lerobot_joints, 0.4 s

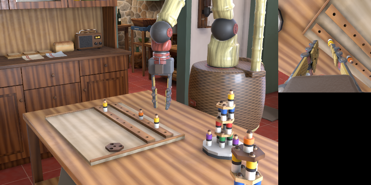R joints -34 18 34 87 1 41 -24, 509 326 133, 0 1 -100, 84 -54 -1, 34. Torso joints 268. Base. Camera 982 1478 537, -30 -91 -28, -95 32 -2
{"j1.pos": -33.9, "j2.pos": 17.7, "j3.pos": 33.8, "j4.pos": 87.3, "j5.pos": 1.1, "j6.pos": 40.6, "j7.pos": -24.1, "grip.pos": 26, "t1.pos": 267.9, "forward.pos": 0.0, "left.pos": 0.0, "turn_left.pos": 0.0}

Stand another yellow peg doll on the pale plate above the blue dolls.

{"j1.pos": -31.7, "j2.pos": 19.1, "j3.pos": 34.7, "j4.pos": 86.9, "j5.pos": 0.2, "j6.pos": 38.8, "j7.pos": -26.5, "grip.pos": 26, "t1.pos": 267.9, "forward.pos": 0.2, "left.pos": 0.1, "turn_left.pos": 0.0}
